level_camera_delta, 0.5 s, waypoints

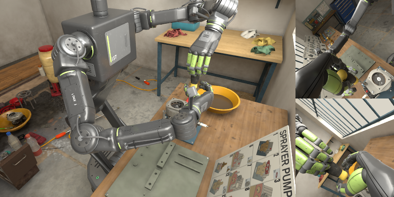R 169 392 599, -16 4 99, 99 5 16, 44, tips 15 17 124, 24 77 126, 7 76 125, -10 40 64, -22 40 57. L 164 327 605, -1 100 1, 67 0 74, 23, tips 16 -27 124, 20 -65 126, 4 -65 125, -12 -58 122, -27 -60 109. Base. Camera 1476, -1 60 80, 100 2 0

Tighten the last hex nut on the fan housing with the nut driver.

R501498500499473500501t500500500i500500500m500500500r500500501l500500501 L501500500500500500486t502474491i499517494m501508497r500500500l500500500 B500500500
